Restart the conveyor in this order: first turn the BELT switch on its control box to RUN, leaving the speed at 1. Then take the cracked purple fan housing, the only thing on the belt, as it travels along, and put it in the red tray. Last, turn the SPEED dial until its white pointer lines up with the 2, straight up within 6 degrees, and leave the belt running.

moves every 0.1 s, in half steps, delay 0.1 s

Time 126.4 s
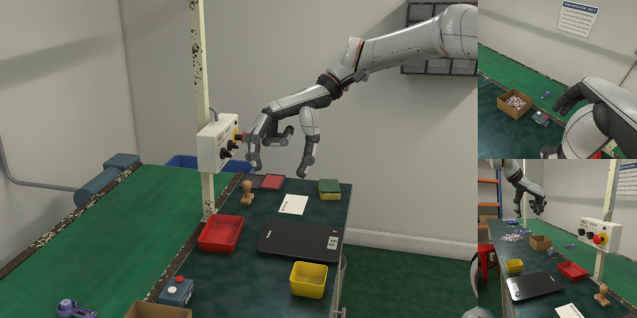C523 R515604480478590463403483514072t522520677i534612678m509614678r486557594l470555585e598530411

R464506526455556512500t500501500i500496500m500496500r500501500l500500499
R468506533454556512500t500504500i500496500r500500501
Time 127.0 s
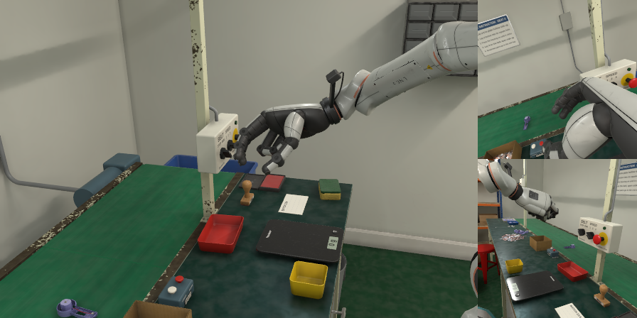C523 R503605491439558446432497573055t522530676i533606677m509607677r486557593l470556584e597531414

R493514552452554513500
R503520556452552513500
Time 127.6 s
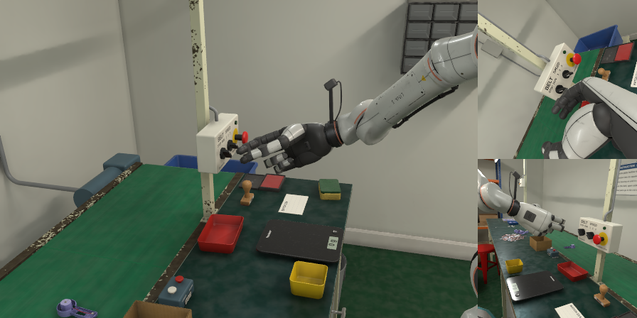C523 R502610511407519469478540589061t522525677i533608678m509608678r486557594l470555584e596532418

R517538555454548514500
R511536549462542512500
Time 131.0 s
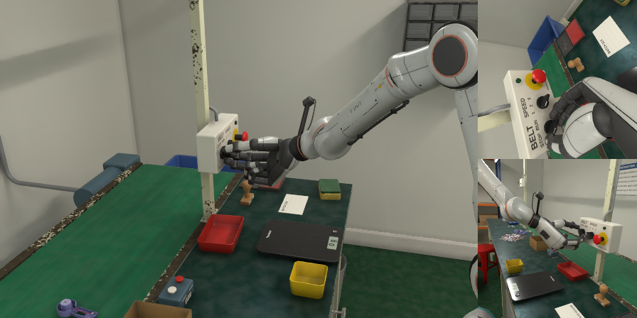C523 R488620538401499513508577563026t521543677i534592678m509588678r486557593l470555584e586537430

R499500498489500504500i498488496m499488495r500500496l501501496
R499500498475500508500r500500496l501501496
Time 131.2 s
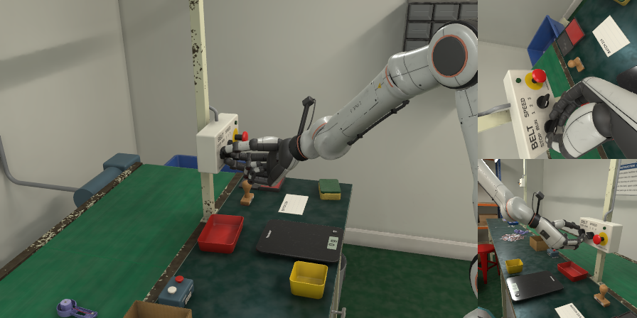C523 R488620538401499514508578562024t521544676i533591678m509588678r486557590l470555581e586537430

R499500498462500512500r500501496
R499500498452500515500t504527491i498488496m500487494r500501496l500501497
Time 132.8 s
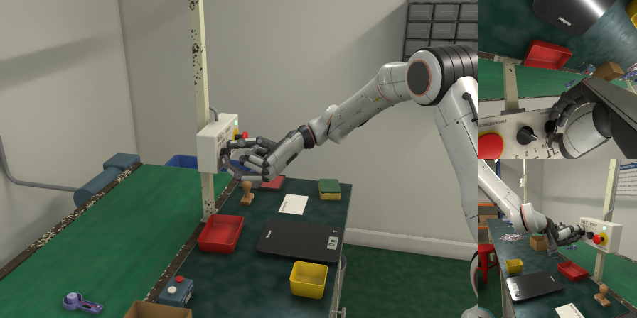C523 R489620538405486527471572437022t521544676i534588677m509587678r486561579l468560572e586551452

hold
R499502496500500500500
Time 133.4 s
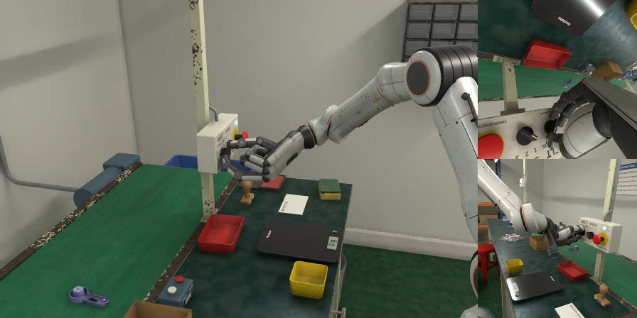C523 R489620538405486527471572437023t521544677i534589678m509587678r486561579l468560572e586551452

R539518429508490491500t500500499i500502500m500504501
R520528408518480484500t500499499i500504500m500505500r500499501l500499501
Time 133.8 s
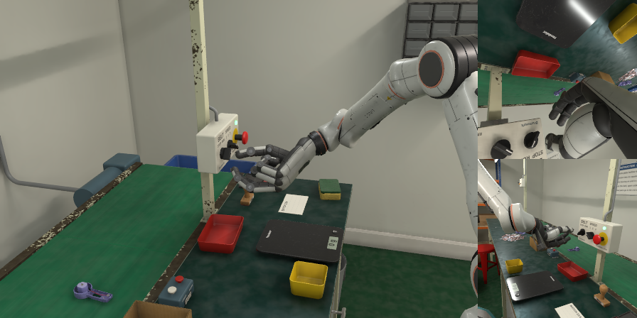C523 R495625525402491519481578440028t521541676i534591677m509590678r486561579l468560572e589546445

R472538383549436462500t501484500i499518500m500517500r500498508l502496506
R465530400559424461500t501483500i499518500m500517500r500500505l501497505
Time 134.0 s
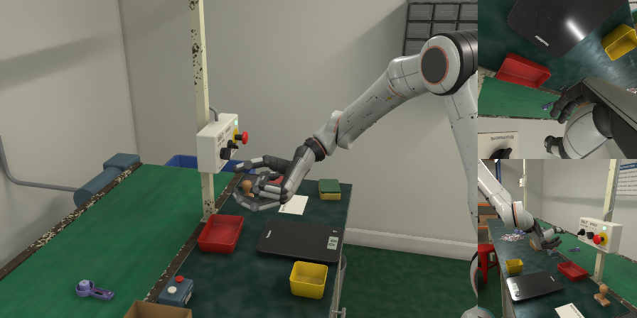C523 R493631511400501502500586449043t521535677i534600678m509598678r486559584l469557577e587543441

R461526422565416461500t501486500i500513500m500514500r500501505l501498504
R454524452568414464500i500506500r500500503
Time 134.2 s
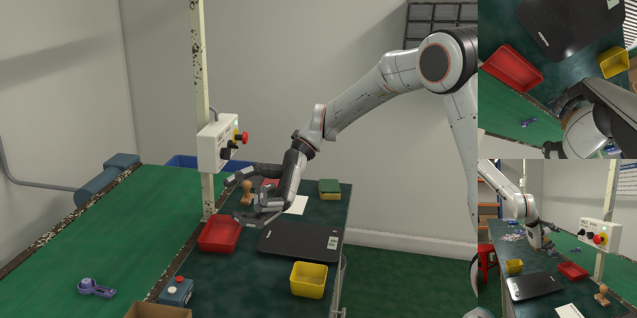C523 R490636499404518477524593472065t521524676i534612678m509610678r486558588l470555580e584542437

R442526476572412469500t500496500r500500503l501501502
R425524500574412475500r500499502
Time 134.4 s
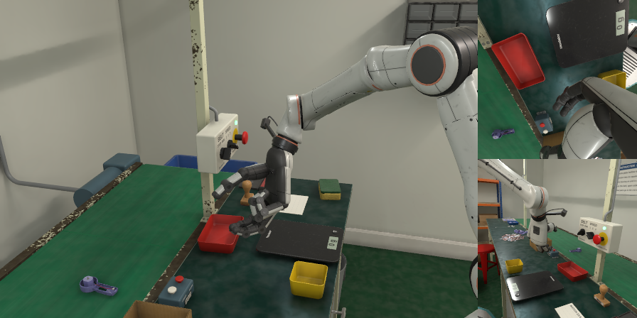C523 R487640492419538456540591506080t522516677i534618678m509617678r486559590l470554582e578542435

R406518514574410481500r500499502l500501502
R382510524573412486500
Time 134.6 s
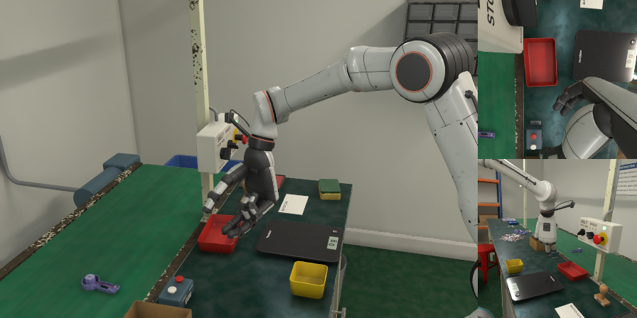C523 R480644492440559446541581543081t521515677i534618678m509618678r486559592l470555583e571544434

R364506528572416488500r500499501
R355506526567424492500
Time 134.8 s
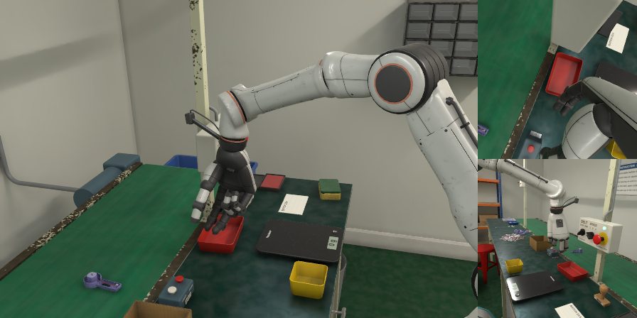C523 R470646495463577447525563574081t521515677i534618678m509618678r486558593l470555584e562549434

R350510522561430496500
R348518518556436497500
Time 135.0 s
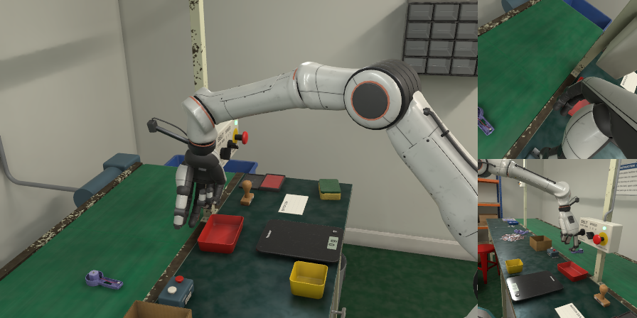C523 R455648499481589459503542591081t521515677i534618678m509618678r486557594l469555585e553556434

R356526515550446499500
R372540519544456501500
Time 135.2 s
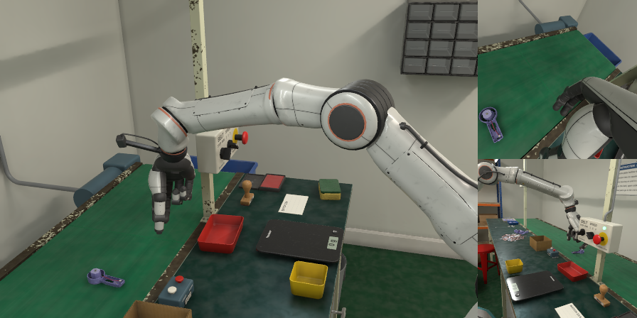C523 R440650502492596475480523595081t521515677i534618678m509618678r486557594l469555585e543565433

R392550523539466503500
R418546527528476504500
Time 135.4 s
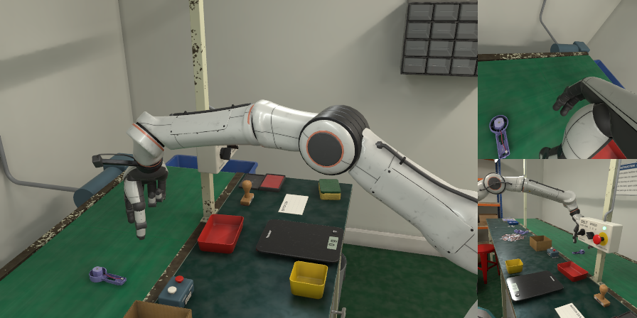C523 R426654505496599489464509593081t521515677i534618678m509618678r486557594l469555585e535576433

R448534529518486505500
R472518525510492505500
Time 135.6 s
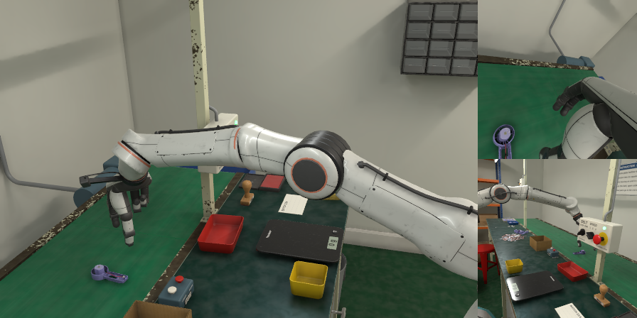C523 R417660509497600500455499590081t521515677i534618678m509618678r486557594l469555585e530587434

R489510518
R497502509
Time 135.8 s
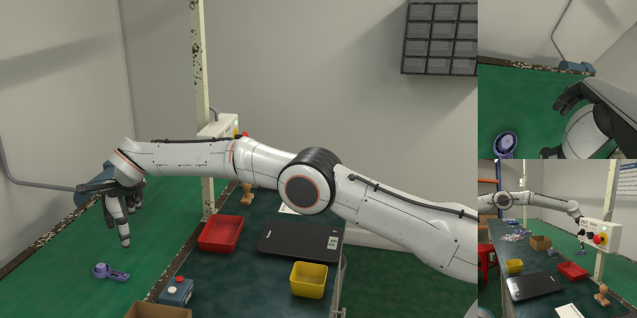C523 R414663512497600503453496588081t521515677i534618678m509618678r486557594l469555585e528594435

R499500503
hold
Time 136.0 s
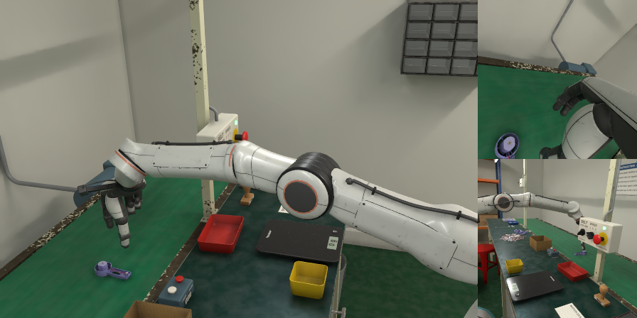C523 R413663513496600504452495588081t521515677i534618678m509618678r486557594l469555585e528596436

hold
hold
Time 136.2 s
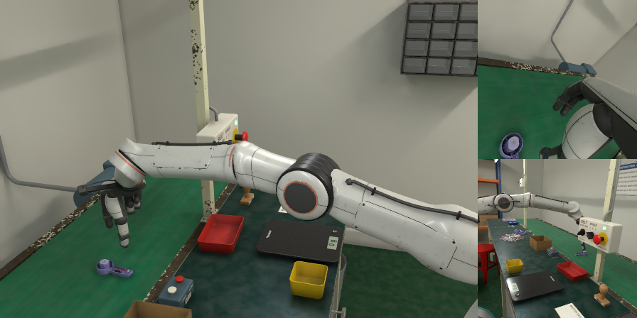C523 R413663513495600504452495588081t521515677i534618678m509618678r486557594l469555585e527596436

hold
R504496499
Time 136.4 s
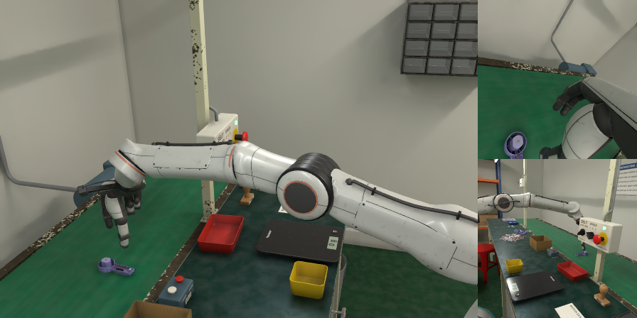C523 R413663513495600504452494588081t521515677i534618678m509618678r486557594l469555585e528596436

R504496501
hold
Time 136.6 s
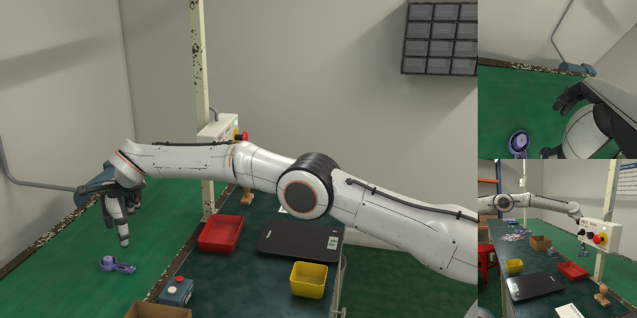C523 R413663513495600504452494588081t521515677i534618678m509618678r486557594l469555585e528596436

hold
hold
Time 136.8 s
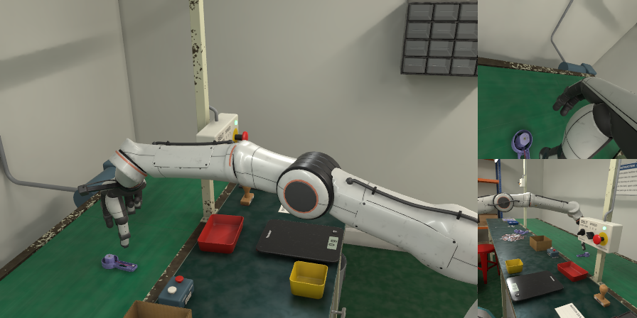C523 R413663514495600504452494588081t521515677i534618678m509618678r486557594l469555585e528595436

hold
hold
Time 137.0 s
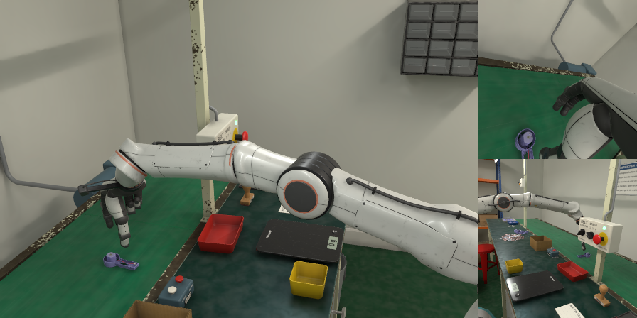C523 R413663514495600504452494588081t521515677i534618678m509618678r486557594l469555585e528595436

hold
hold
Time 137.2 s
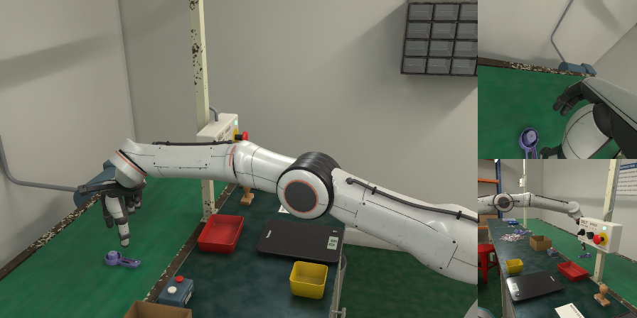C523 R413663514495600504452494588081t521515677i534618678m509618678r486557594l469555585e528595436

hold
hold
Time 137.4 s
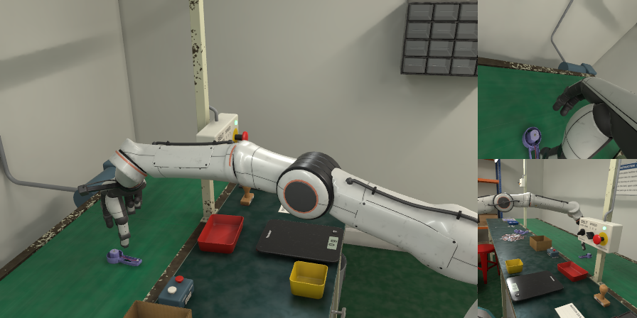C523 R413663514495600504452494588081t521515677i534618678m509618678r486557594l469555585e528595436

hold
hold
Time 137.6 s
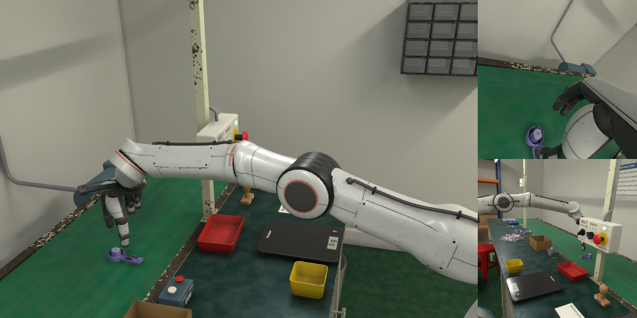C523 R413663514495600504452494588081t521515677i534618678m509618678r486557594l469555585e528595436

R503506501t500504500i500496500m500496500
R504516505t500510500i500490500m500491500
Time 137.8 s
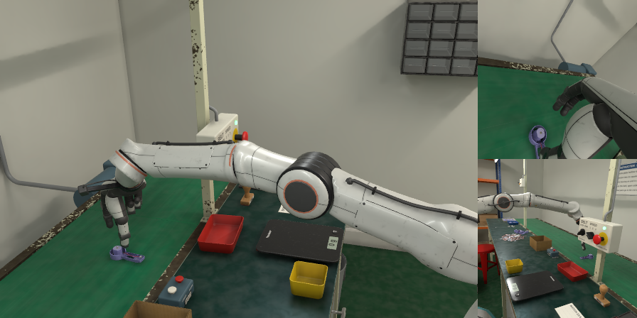C523 R413663514495600504452494588081t521515677i534618678m509618678r486557594l469555585e528595436

R503530510t500512500i500488500m500488500
R501536510t500511500i500488500m500488500
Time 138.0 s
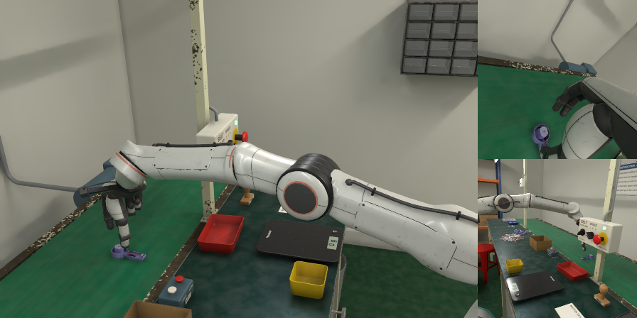C523 R413666515495600504452495588068t522522677i534611678m509611678r486557594l469555585e527598437

R503542510t500510500i500489500m500488500
R503540510t500509500i500489500m500488500
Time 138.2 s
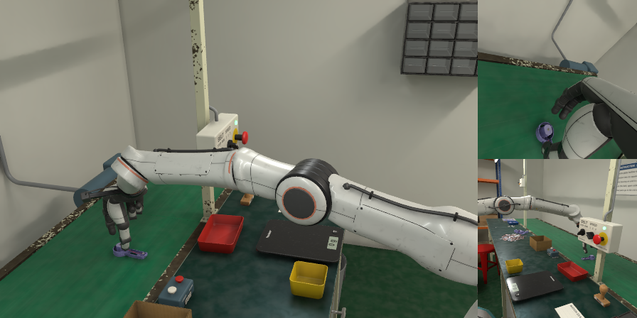C523 R413670515495600504452495588057t522527677i534605678m509605678r486557594l469555585e527600437

R505532511t500509500i500489500m500489500
R507520515t500509500i500496500m500495500
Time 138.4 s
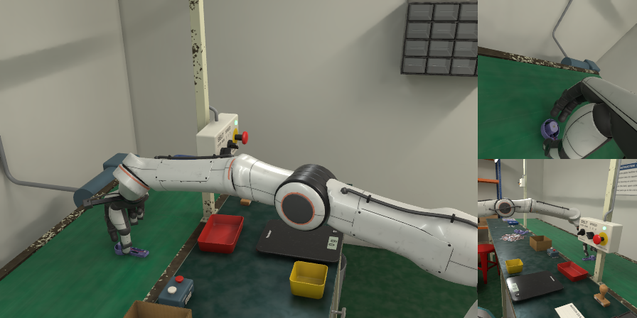C523 R413675517496600504452495588040t522534677i534596678m509595678r486557594l469555585e527604438

R510508514t500499500i500501500m500499500
R512506511t501511497i499495498m500494497r500500498l501500498
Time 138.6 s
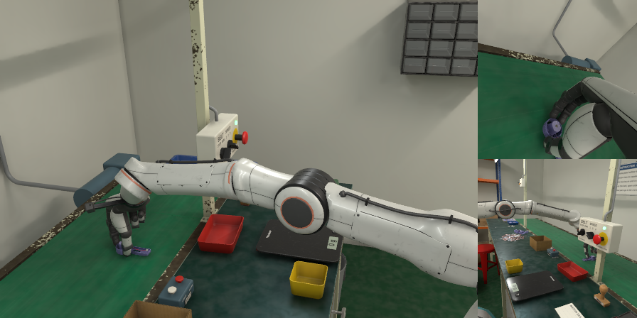C523 R413676518495600504452494588036t522536677i534594678m509593679r486557594l469555585e527605438

R510506512t502522494i498487497m500487495r500500496l501501496
R510506512t502532489i498483495m499483493r500500496
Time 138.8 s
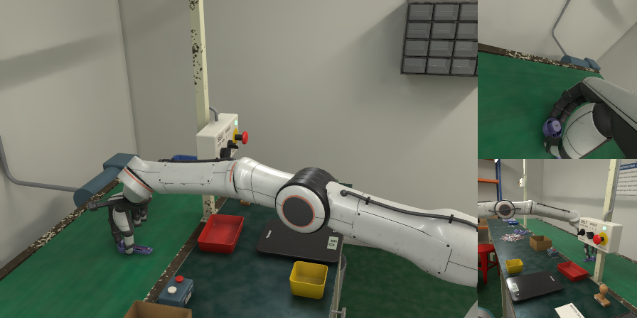C523 R414676520495600504452494588036t522536677i534594678m509594678r486557593l470555584e527605439

R512504511r500500496l501501496
R512504511t502533489i498483495m499483493r500500496l501501496
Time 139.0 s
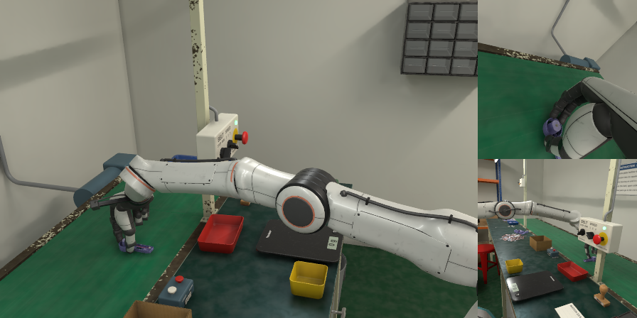C523 R415677521495600503452495588034t522538676i534593678m509592678r486557590l470556581e528605440

R510504512t502532490r500500496
R510504512r500501496l500501497
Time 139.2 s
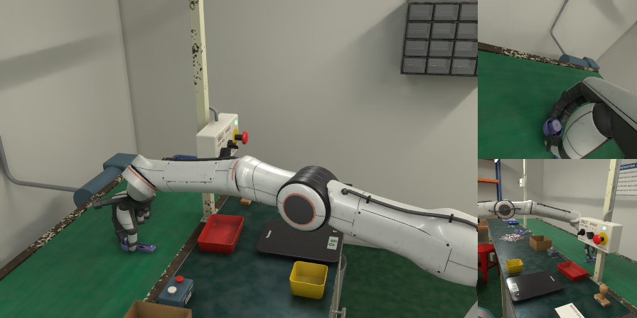C523 R416677522495600504452494588033t522538676i534593677m508592677r486557588l470557579e528604440

R512504511m500483494r500501496l500501497
R512504511t502531491i497484496m500484494r499501496l500501497
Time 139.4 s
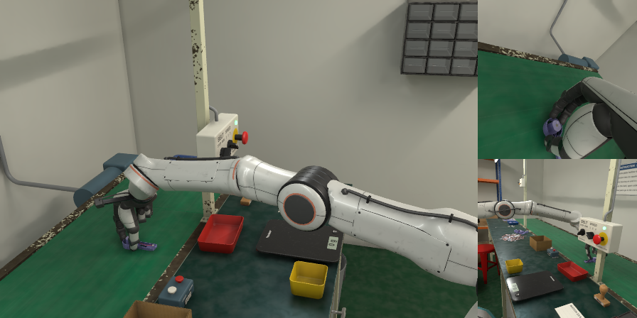C523 R417677524495600504452494588033t522538676i534593677m508592677r486557585l470557577e528605441

R509504510t502530491r499501497l500501497
R509502510
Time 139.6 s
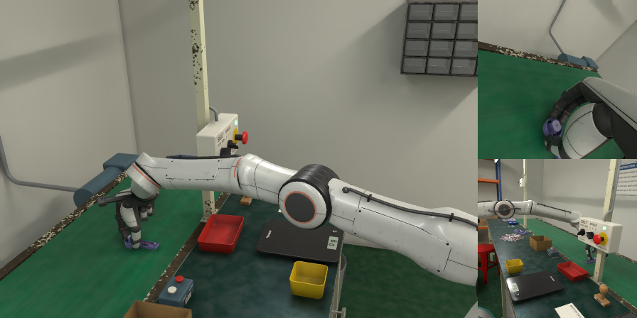C523 R418677525495600504452494588033t522538676i534593678m509592678r486558583l470558575e529604442

R508488506t502528492i498486496m500485495r500502498l500501498
R506468498500502500500t502527492m500486495
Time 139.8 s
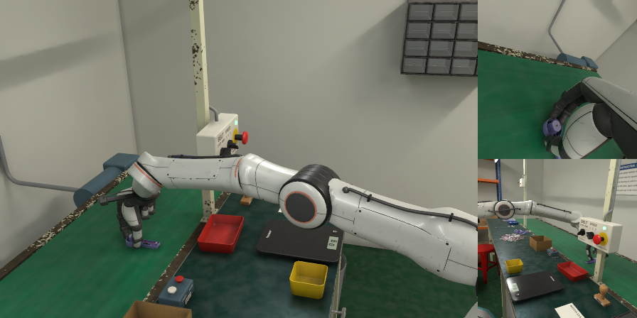C523 R418677526495600504452494588033t522538676i534593678m509592678r486559581l469559573e529604442

R504436478498506501500t502527493i498487496r500502499
R508416458495512504500t502526493m499487495
